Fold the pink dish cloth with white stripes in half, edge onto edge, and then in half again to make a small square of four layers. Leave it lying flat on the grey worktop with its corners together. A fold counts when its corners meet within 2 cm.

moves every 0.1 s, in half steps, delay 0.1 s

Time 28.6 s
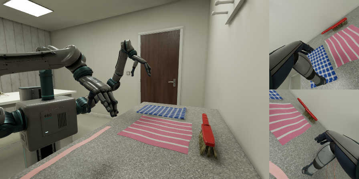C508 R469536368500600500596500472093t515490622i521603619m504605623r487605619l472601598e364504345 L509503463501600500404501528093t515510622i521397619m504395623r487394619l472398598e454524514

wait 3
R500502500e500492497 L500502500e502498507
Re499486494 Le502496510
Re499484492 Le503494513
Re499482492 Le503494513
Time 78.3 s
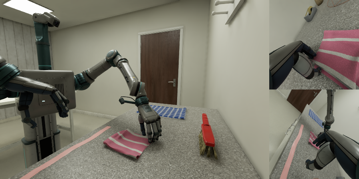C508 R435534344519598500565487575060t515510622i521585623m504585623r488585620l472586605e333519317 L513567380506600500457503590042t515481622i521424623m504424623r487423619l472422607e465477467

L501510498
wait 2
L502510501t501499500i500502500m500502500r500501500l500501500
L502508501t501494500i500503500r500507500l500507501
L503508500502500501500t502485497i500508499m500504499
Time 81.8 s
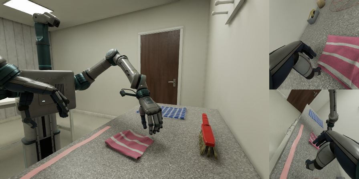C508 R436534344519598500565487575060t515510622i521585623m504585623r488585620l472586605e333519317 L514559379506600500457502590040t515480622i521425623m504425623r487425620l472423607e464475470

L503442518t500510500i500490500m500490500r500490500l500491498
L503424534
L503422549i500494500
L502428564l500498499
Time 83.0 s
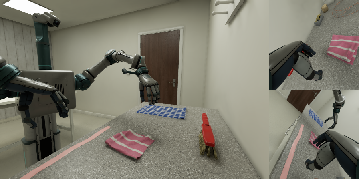C508 R436534344519598500565487575060t515510622i521585623m504585623r488585620l472586605e333519317 L514533402506600501457502590060t515490622i521415623m504415623r487415620l473414605e457470495

hold
hold
hold
hold
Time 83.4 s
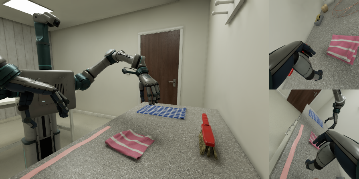C508 R436534344519598500565487575060t515510622i521585623m504585623r488585620l472586605e333519317 L514533402506600501457502590060t515490622i521415623m504415623r487415620l473414605e457470495

hold
hold
hold
hold
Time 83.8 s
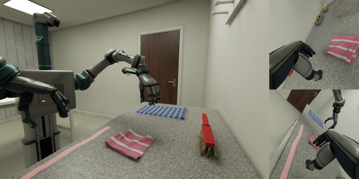C508 R436534344519598500565487575060t515510622i521585623m504585623r488585620l472586605e333519317 L514533402506600501457502590060t515490622i521415623m504415623r487415620l473414605e457470495

hold
hold
hold
hold
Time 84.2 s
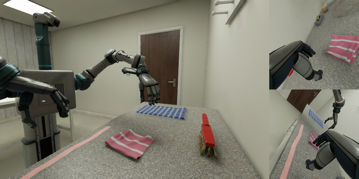C508 R436534344519598500565487575060t515510622i521585623m504585623r488585620l472586605e333519317 L514533402506600501457502590060t515490622i521415623m504415623r487415620l473414605e457470495

done
